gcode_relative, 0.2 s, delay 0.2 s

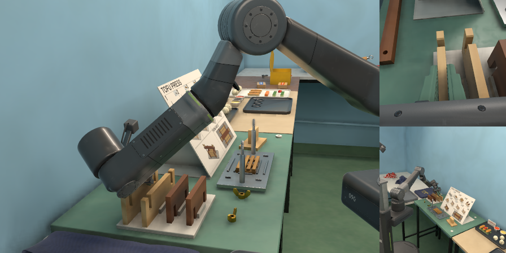R 654 -200 69, -38 -71 -60, -88 47 0, 11. Base. Camera 698 679 438, -17 -95 -26, -98 19 -3

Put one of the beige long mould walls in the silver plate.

G91 G1 X-2.1 Y-1.2 Z19.8 A0.0 B0.0 C0.0 S0.0
